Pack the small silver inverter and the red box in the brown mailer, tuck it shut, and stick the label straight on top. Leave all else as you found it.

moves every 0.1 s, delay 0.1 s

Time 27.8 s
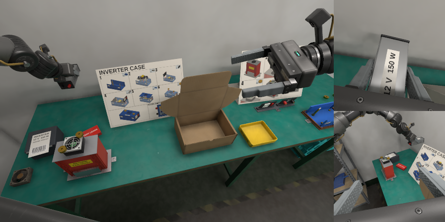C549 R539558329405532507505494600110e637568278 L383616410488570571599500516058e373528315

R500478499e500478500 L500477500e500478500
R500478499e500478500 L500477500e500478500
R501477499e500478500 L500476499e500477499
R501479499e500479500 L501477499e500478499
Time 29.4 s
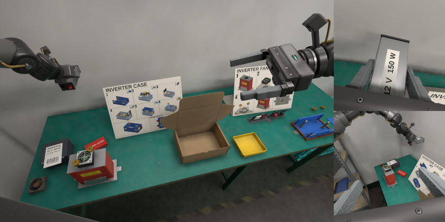C549 R539560329405532507505494600110e637570278 L383618410488570571599500516058e373529316

R501499499 L511485485501506500500
L522472471501512500500
L526467460500515500500
L525471456500516500500
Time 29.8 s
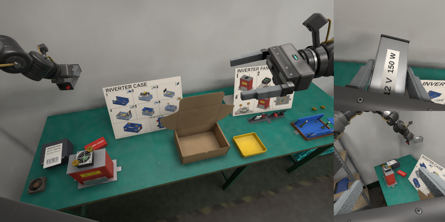C549 R539560328405532507505494600110e637569277 L389612403496569572600500506058e368526309

L524478454500518500500
L524483453500519500500
L525488453499519500500
L526492454499519500500
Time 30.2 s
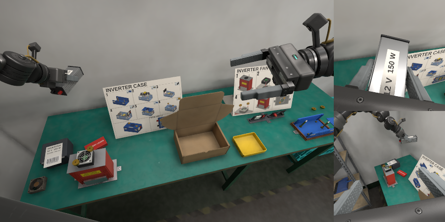C549 R539560329405532507505494600110e637570278 L397604387511569572599500484058e356525293

L529496456500520500500
L531498458500520499500
L533501462500519500500e487530480
L535504465500519500500e492525488
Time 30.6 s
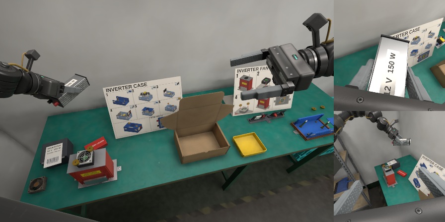C549 R539560329405532507505494600110e637570278 L410602367532569565590500456058e347534279

L537508469500520500500
L536508475500519499500
L524505484499512500500
L510501493
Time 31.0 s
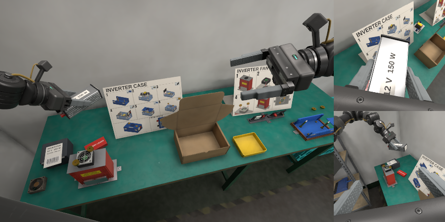C549 R539560329405532507505494600110e637570278 L423605356547569555576500435058e345541277

L502499498500501500500
hold
hold
B500500497
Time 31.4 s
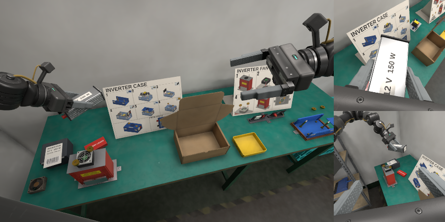C549 R539560329405532507505494600110e637570278 L424605355548569554574500433058e346540278

B500500490
B500500478
L502498500 B500500467
R503500499 L503498500 B500500456
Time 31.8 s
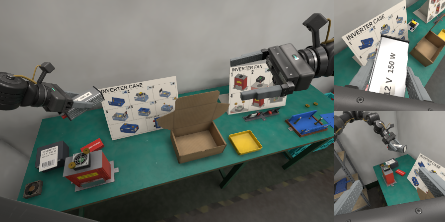C549 R539560329405532507505494600110e637570280 L425605355548569554574500433058e345540275

B500500447
B500500439
R502499499 L502498500 B500500433
B500500428
